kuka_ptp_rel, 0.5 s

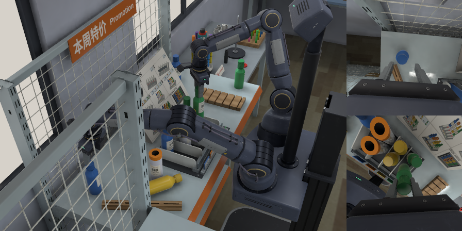R joints -3 23 27 98 -29 74 -5, 425 -106 227, 0 0 -100, 71 -71 0, 33. L joints 13 48 -5 38 -13 77 -16, 652 416 202, 19 0 -98, 0 -100 0, 58. Torso joints 541. Base. Camera -113 1234 1278, 35 -69 -64, -90 -43 -2

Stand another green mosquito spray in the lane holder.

R: GRIP(0.1)
L: PTP_REL {A1 0.99, A2 1.53, A3 0.15, A4 -1.92, A5 0.45, A6 0.11, A7 -0.30}
